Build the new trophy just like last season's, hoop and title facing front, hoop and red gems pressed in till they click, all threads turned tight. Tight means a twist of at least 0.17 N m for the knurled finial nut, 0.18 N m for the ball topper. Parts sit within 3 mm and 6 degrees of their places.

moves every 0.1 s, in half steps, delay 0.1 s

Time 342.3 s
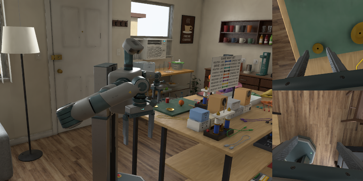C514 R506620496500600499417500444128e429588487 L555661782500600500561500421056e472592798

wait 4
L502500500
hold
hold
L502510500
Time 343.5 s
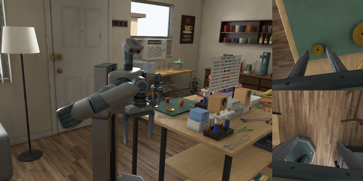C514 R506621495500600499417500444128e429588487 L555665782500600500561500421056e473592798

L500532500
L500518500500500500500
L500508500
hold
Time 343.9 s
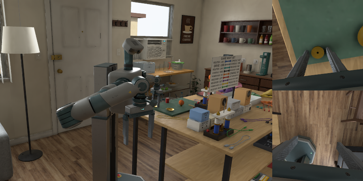C514 R506620496500600499417500444128e429588487 L556670782500600500561500421056e473594798

L500500500500500500477
hold
hold
hold
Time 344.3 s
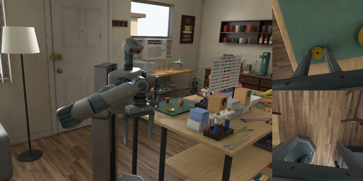C514 R506621495500600499417500444128e429588487 L556671782500600500561500421041e473594798

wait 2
L500488502500500500490
L503474496
L519464475e527494510
L542458445e559496520
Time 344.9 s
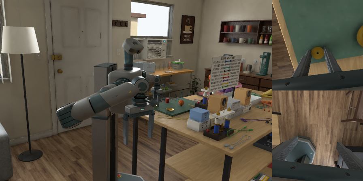C514 R506620496500600499417500444128e429588487 L556670782500600500561500421040e473594798

L567454416e598498531
L583450395e636492534
L592448380e663488532
L595446375498502500500e679480523
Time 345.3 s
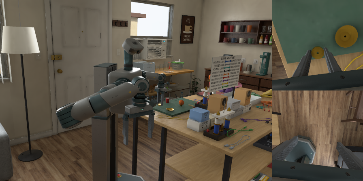C514 R506620496500600499417500444128e429588487 L566662769500600500561500421040e486593802

L596444371e687478512
L596444371498502500500e697474498
L596444371
L596444371
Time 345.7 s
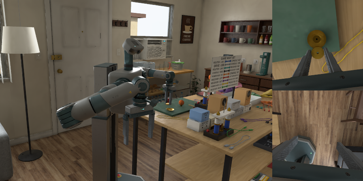C514 R506620495500600499417500444128e429588487 L580654751500600500560500420040e516589806

L596444371498502500500
L594444370
L596444371
L596444371e667448414
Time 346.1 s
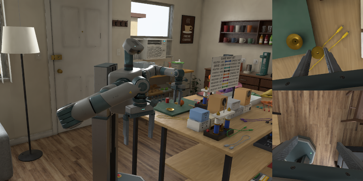C514 R506621495500600499417500444128e429588487 L598644728500600500560500420040e548583799

L596446371500502500500e659448404
L596444371
L596444373
L596444371498502498500
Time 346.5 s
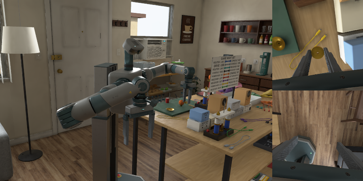C514 R506621495500600499417500444128e429588487 L612637710499600500559501420040e574575785

L596444371
L594444370e599452376
L596444373
L596444373
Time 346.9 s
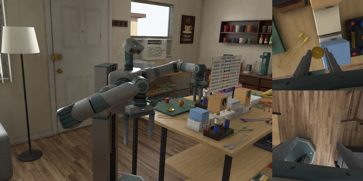C514 R506621495500600499417500444128e429588488 L630627687499600500559501419040e593568766

L596444373498502498500
L598442373
L597444375
L595446377
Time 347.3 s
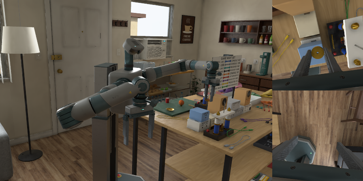C514 R506621495500600499417500444128e429588488 L644619669499600500558501419040e606562744

L587450387
L575456403e526472366
L556466428
L538476453
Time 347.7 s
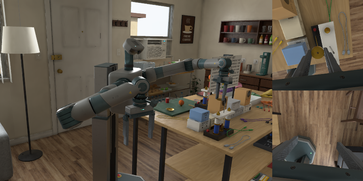C514 R506621495500600499417500444128e429588488 L658611649499600500558501419040e613557720

L521486476
L512492492500502498500
L504496501
hold
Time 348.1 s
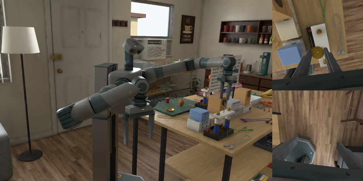C514 R506621495500600500417500444128e429588488 L663608643500600500558500418040e614555711

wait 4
L497498505
hold
hold
hold
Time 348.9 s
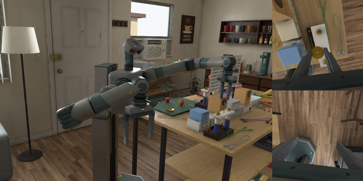C514 R506621495500600500417500444128e429588488 L663608643500600500557500418040e614555711

hold
L498502489
L497508475
L497514465
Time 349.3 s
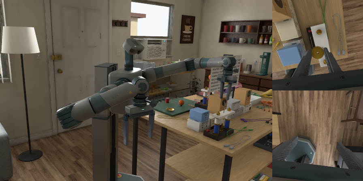C514 R506621495500600500417500444128e429588488 L663608643500600500557500418040e614555711

L497518465
L499522475
L499524487
L498526498
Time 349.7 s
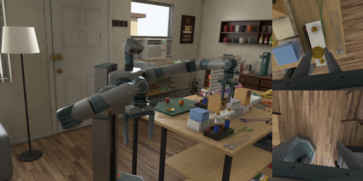C514 R506621495500600500417500444128e429588488 L663611637500600501557501418040e615557706

L498528502498506500500
L499528504498538500500
L500526502500570500500
L500530502500566500500
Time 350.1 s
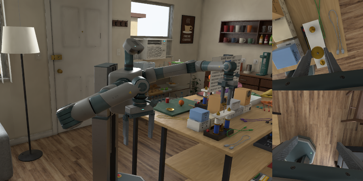C514 R506621495500600500417500444128e429588488 L663615637500600500549499413040e615559707

L500548502
L499566504
L499572504
L497566504
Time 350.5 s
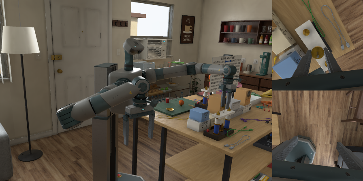C514 R506621495500600500417500444128e429588488 L663622636500600500527500404040e616563707

L499552504498502500500
L499530504
hold
L499504504500500500500
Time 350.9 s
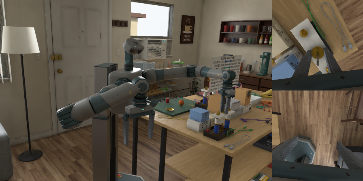C514 R506621495500600500417500444128e429588488 L663631636500600500526500403040e617568708

hold
hold
hold
L499500504500500500516
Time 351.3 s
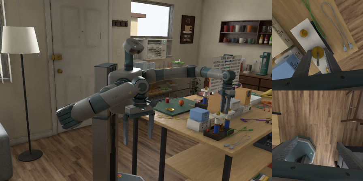C514 R506621495500600500417500444128e429588488 L663631636500600500526500403040e617569708

hold
hold
L498498502
L498492502
L498478502
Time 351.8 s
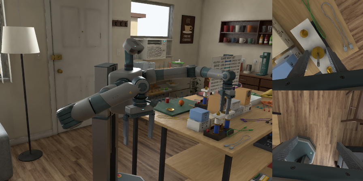C514 R506621495500600500417500444128e429588488 L663632637500600500526500403056e617569708

L498452502
L497418504
L492390517e487438501
L483368541500498500500
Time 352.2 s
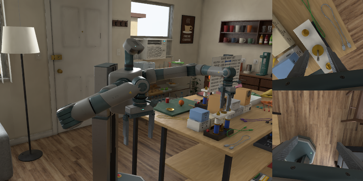C514 R506621495500600500417500444128e429588488 L663624637500600500526500403056e616566708

L468382577500492500492
L453420617500486500500
L444468644500480500500
L436506660500478502500
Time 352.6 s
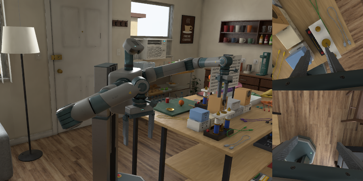C514 R506621495500600500417500444128e429588488 L659608646501600500529500404048e613556717

L433528664500480502500
L433538664500480502500
L431544663502480502500e432534651
L431544663502480502500e423536645
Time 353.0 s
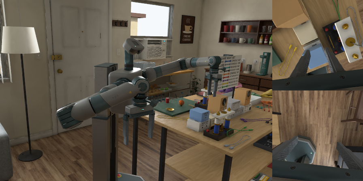C514 R506621495500600500417500444128e429588488 L648611674501600499541499409048e606559743

L431546663502480502500e414540639
L433546664500480502500e402544637
L433546664500480502500
L433544664500480502500
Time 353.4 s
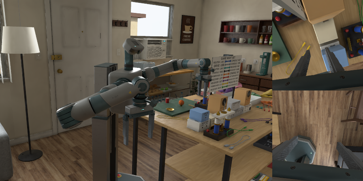C514 R506621495500600500417500444128e429588488 L638618700501600500551499414048e592565767

L431544663502480502500
L431544663502480502500
L432544661502480502500
L432544661502480500500
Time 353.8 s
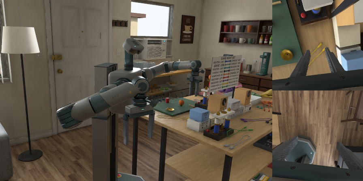C514 R506621495500600500417500444128e429588488 L627625726500600499560499420048e573573786

L434544662502480500500
L434542662502480500500
L434542662500480500500
L432542661500480500500e367544540
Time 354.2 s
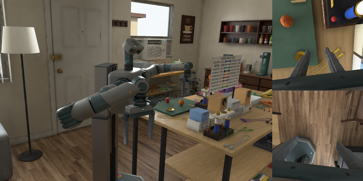C514 R506620496500600500417500444128e429588488 L617632752500600500569499427048e551581798

L432544661502480500500e375542531
L432542661502480500500e383540523
L434544660502480500500e390534516
L434544660502480500500e396528511
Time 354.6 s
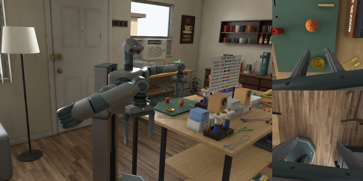C514 R506620496500600500417500444128e429588487 L607639778500600499576499435048e530588804

L434544660502480500500e409528506
L432542661502480500500
L435540654502482500500
L440538639502482500500
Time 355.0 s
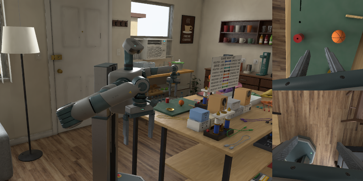C514 R506620496500600500417500444128e429588487 L596647803500600499583500444048e514592805

L455538607e464512499
L472538566502492498500
L487532532502496498500
L496520511
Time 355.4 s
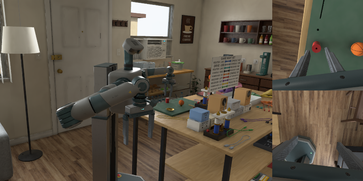C514 R506620496500600499417500444128e429588487 L590653819500600499586499450048e507594805

hold
hold
hold
hold
hold
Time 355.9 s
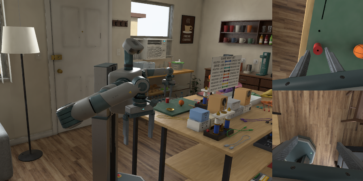C514 R506620496500600499417500444128e429588487 L589655820500600500587500450048e506595805

hold
L499498496
hold
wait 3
L498510500
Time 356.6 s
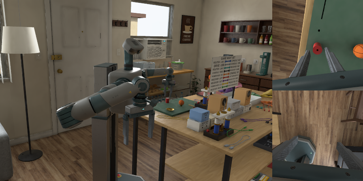C514 R506620496500600499417500444128e429588487 L589655820500600500587500450048e506595805

L498522500
L498540500
L498550500
L498546500
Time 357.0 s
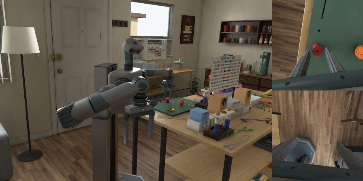C514 R506620496500600499417500444128e429588487 L589659820500600500587500450048e506595805

L500534500e500506500
Le500506500
hold
hold
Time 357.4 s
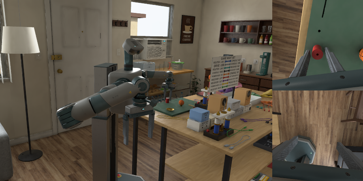C514 R506620496500600499417500444128e429588487 L590665820500600500587500450048e506595805

L498500500500500500477
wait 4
L498498500500500500490
hold
hold
L498486500
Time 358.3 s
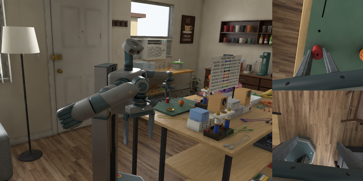C514 R506620496500600499417500444128e429589487 L589665820500600500587500450033e506595805

L501474494
L511464468
L522458433e518500500
L534454395
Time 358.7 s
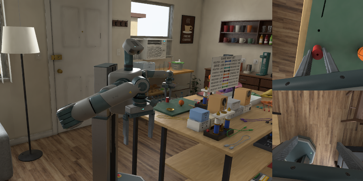C514 R506620496500600499417500444128e429589487 L590662819500600500587500450033e506595805

L544450368500502500500
L549450353e561488500
L551448345
L551448343
